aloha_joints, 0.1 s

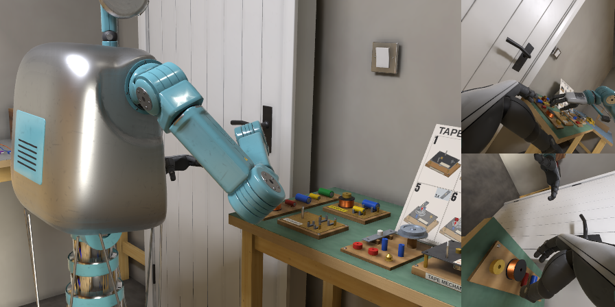R joints 28 44 -39 130 29 -64 -24, 462 -158 893, 54 -20 -82, 34 94 0, 60, tips 15 7 124, 24 82 126, 6 82 125. L joints 17 55 -55 109 7 24 106, 363 85 902, -14 -98 -14, -97 17 -20, 96, tips 15 12 123, 21 -106 124, 4 -106 125. Torso joints 300. Base. Camera -603 -1310 1342, 61 76 -22, 78 -62 0
[0.294, 0.965, -0.955, 1.908, 0.126, 0.425, 1.857, 1.00, 0.015, 0.012, 0.123, 0.021, -0.106, 0.124, 0.004, -0.106, 0.125, 0.482, 0.765, -0.687, 2.263, 0.507, -1.110, -0.413, 0.63, 0.015, 0.007, 0.124, 0.024, 0.082, 0.126, 0.006, 0.082, 0.125, 0.300, 0.000, 0.000, 0.000]

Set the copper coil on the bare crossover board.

[0.294, 0.965, -0.956, 1.906, 0.126, 0.426, 1.857, 1.00, 0.015, 0.012, 0.123, 0.021, -0.106, 0.124, 0.004, -0.106, 0.125, 0.482, 0.765, -0.687, 2.263, 0.508, -1.111, -0.412, 0.40, 0.016, 0.026, 0.123, 0.023, 0.070, 0.125, 0.006, 0.071, 0.123, 0.300, 0.000, 0.000, 0.000]
